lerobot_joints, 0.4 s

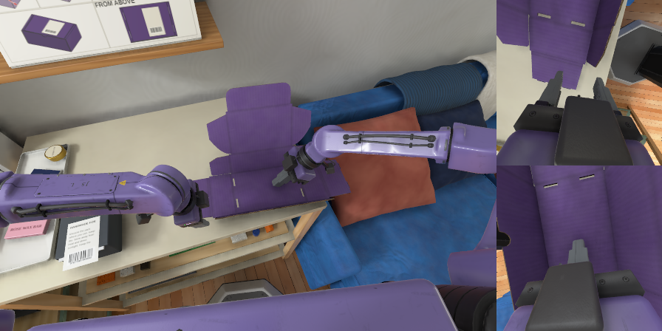R joints 97 54 55 108 -51 -46 -50, 447 -135 800, -3 53 -84, 100 7 1, 0. L joints 88 51 75 136 -90 -83 29, 358 93 848, 19 -16 -97, -98 -11 -17, 60. Torso joints 717. Base. Head -6 57. Camera 117 -7 1420, 54 -6 -84, -11 -99 0
{"right_j1.pos": 97.3, "right_j2.pos": 53.6, "right_j3.pos": 54.9, "right_j4.pos": 107.9, "right_j5.pos": -50.6, "right_j6.pos": -46.0, "right_j7.pos": -49.6, "right_grip.pos": 0, "left_j1.pos": 87.7, "left_j2.pos": 50.6, "left_j3.pos": 74.9, "left_j4.pos": 136.2, "left_j5.pos": -90.2, "left_j6.pos": -83.0, "left_j7.pos": 29.0, "left_grip.pos": 64, "t1.pos": 717.4, "forward.pos": 0.0, "left.pos": 0.0, "turn_left.pos": 0.0, "pan.pos": -6.0, "tilt.pos": 57.1}

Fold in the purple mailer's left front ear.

{"right_j1.pos": 96.4, "right_j2.pos": 53.0, "right_j3.pos": 54.8, "right_j4.pos": 107.0, "right_j5.pos": -50.6, "right_j6.pos": -45.7, "right_j7.pos": -49.9, "right_grip.pos": 0, "left_j1.pos": 82.9, "left_j2.pos": 45.8, "left_j3.pos": 70.5, "left_j4.pos": 138.7, "left_j5.pos": -102.6, "left_j6.pos": -84.1, "left_j7.pos": 39.4, "left_grip.pos": 0, "t1.pos": 716.9, "forward.pos": 0.1, "left.pos": 0.0, "turn_left.pos": 0.0, "pan.pos": -6.1, "tilt.pos": 56.9}
